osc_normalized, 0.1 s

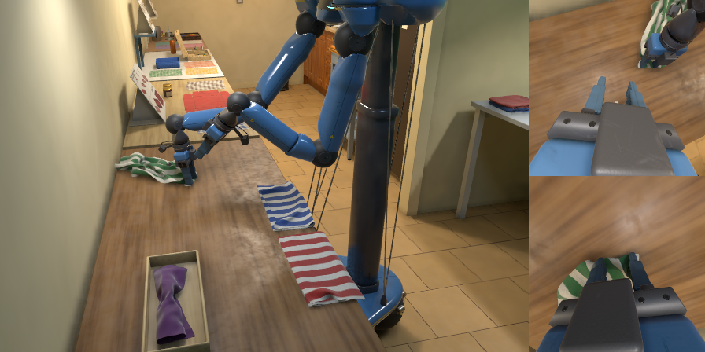R 585 -88 817, -15 6 -99, 34 94 0, 43. L 539 83 991, 53 -31 -79, -50 -87 0, 40. Base. Camera 602 1481 1540, -17 -89 -42, -98 20 -2

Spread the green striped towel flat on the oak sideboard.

[0.000, 0.000, 0.000, 0.000, 0.000, 0.000, 0.13, 0.000, 0.000, 0.000, 0.000, 0.000, 0.000, 0.15, 0.000, 0.000, 0.000]
